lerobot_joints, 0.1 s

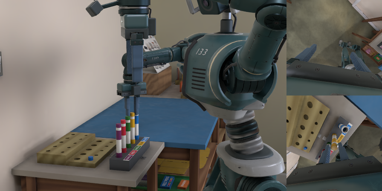R joints 106 97 -110 132 -94 88 -77, 290 -378 163, 0 0 -100, -92 -39 0, 27. L joints -3 124 22 98 127 -101 19, 358 402 436, 0 0 -100, 0 -100 0, 110. Torso joints 426. Base. Camera 451 1312 563, -12 -97 -19, -99 12 -1
{"right_j1.pos": 105.9, "right_j2.pos": 96.7, "right_j3.pos": -110.3, "right_j4.pos": 132.3, "right_j5.pos": -94.3, "right_j6.pos": 87.8, "right_j7.pos": -76.9, "right_grip.pos": 24, "left_j1.pos": -2.5, "left_j2.pos": 124.0, "left_j3.pos": 22.1, "left_j4.pos": 97.6, "left_j5.pos": 127.0, "left_j6.pos": -101.2, "left_j7.pos": 18.9, "left_grip.pos": 100, "t1.pos": 425.9, "forward.pos": 0.0, "left.pos": 0.0, "turn_left.pos": 0.0}

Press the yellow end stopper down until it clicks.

{"right_j1.pos": 106.0, "right_j2.pos": 96.7, "right_j3.pos": -110.3, "right_j4.pos": 132.3, "right_j5.pos": -94.3, "right_j6.pos": 87.8, "right_j7.pos": -76.9, "right_grip.pos": 30, "left_j1.pos": -2.6, "left_j2.pos": 124.1, "left_j3.pos": 22.1, "left_j4.pos": 97.6, "left_j5.pos": 127.0, "left_j6.pos": -101.2, "left_j7.pos": 18.9, "left_grip.pos": 100, "t1.pos": 426.1, "forward.pos": -0.1, "left.pos": -0.1, "turn_left.pos": 0.0}
